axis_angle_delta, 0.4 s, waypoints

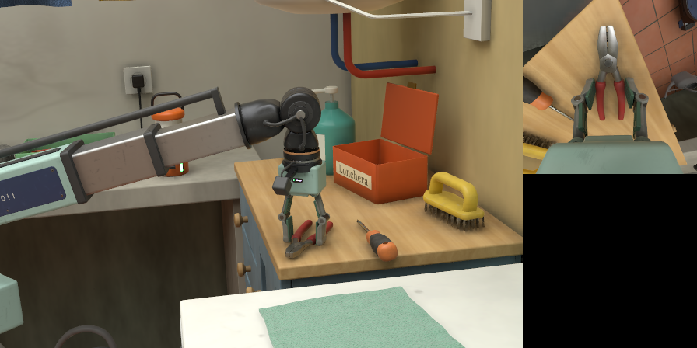R 486 -537 11, 0 1 -100, -33 95 1, 48. Base. Camera -483 -1315 483, 71 64 -28, 66 -75 -5

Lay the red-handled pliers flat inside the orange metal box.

position: 2.0 0.4 4.3; rotation: -0.55 -0.46 0.69 7.8; gripper: 3.8
base: 0.0 0.0 0.0
